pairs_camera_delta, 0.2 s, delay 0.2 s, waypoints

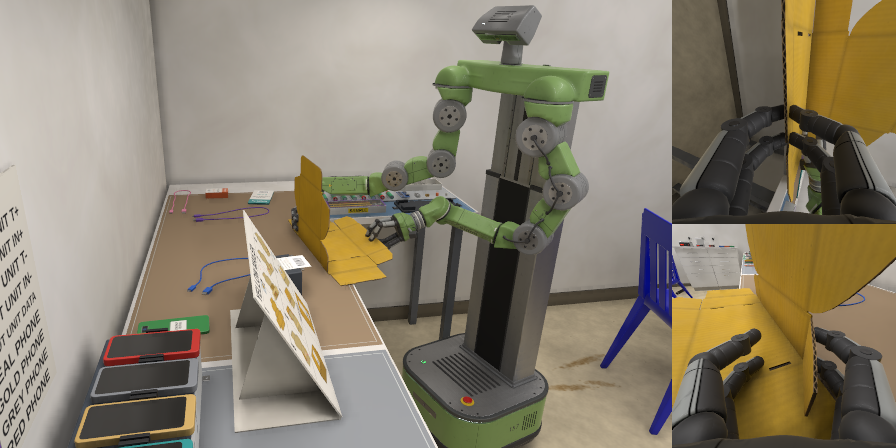R -96 3 1751, -7 57 -82, -100 -9 3, 53, tips 18 -33 147, 18 37 147, -18 35 147, -18 -33 146. L 118 52 1696, -92 39 -5, -34 -85 -40, 0, tips 18 10 144, 18 -2 144, -18 -1 144, -18 12 146. Base. Camera 1464, 3 -93 -35

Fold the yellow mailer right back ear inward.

R: position x=+6 y=+2 z=-4 rotation rx=+0.7 ry=+3.6 rz=+1.4 grip=+16 thumb thumb_x=+0 thumb_y=-12 thumb_z=+0 index index_x=+0 index_y=+6 index_z=+0 middle middle_x=+0 middle_y=+11 middle_z=-1 ring ring_x=+0 ring_y=-11 ring_z=+0 | L: position x=-1 y=+0 z=+0 rotation rx=+0.1 ry=-0.4 rz=-0.5 thumb thumb_x=+0 thumb_y=-20 thumb_z=-11 index index_x=+1 index_y=+31 index_z=-21 middle middle_x=+0 middle_y=+25 middle_z=-18 ring ring_x=+1 ring_y=-31 ring_z=-19 | base forward=+0 left=+0 turn_left=+0.0
